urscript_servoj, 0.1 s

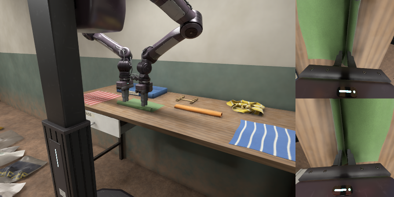R joints 59 24 -108 93 -59 -29 65, 332 -71 886, 0 0 -100, 100 1 0, 16. L joints 60 25 -109 94 -58 -29 66, 333 74 886, 0 0 -100, -100 -1 0, 15. Torso joints 945. Base. Camera -459 -627 1202, 80 54 -28, 56 -83 0
servoj([1.0366, 0.4254, -1.8924, 1.6262, -1.0354, -0.5148, 1.1304]) # right
rq_move(219) # right
servoj([1.0495, 0.4334, -1.9077, 1.6322, -1.0210, -0.5012, 1.1464]) # left
rq_move(220) # left
set_torso([0.945])
set_base([0.000, 0.000, 0.0000])

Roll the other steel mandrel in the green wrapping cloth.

servoj([1.0325, 0.4255, -1.8970, 1.6202, -1.0270, -0.5182, 1.1253]) # right
servoj([1.0466, 0.4326, -1.9108, 1.6278, -1.0154, -0.5034, 1.1427]) # left
rq_move(221) # left
set_base([0.000, 0.000, 0.0003])
